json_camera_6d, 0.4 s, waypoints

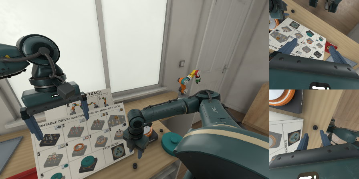R 4 305 478, 0 91 41, 80 24 -55, 40. L -210 105 302, 0 91 40, -74 27 -62, 110. Base. Camera 573, 0 -92 -40
{"right": {"position": [0.004, 0.305, 0.478], "rotation": [0.598, -0.329, 0.731, 0.802, 0.245, -0.545], "gripper": 0.040}, "left": {"position": [-0.210, 0.105, 0.302], "rotation": [0.676, 0.298, -0.674, -0.737, 0.273, -0.618], "gripper": 0.110}, "base": [0.000, 0.000, 0.000]}

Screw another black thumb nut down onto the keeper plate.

{"right": {"position": [0.003, 0.386, 0.504], "rotation": [0.519, -0.349, 0.780, 0.855, 0.213, -0.474], "gripper": 0.040}, "left": {"position": [-0.210, 0.105, 0.302], "rotation": [0.675, 0.298, -0.675, -0.738, 0.273, -0.618], "gripper": 0.110}, "base": [0.000, 0.000, 0.000]}
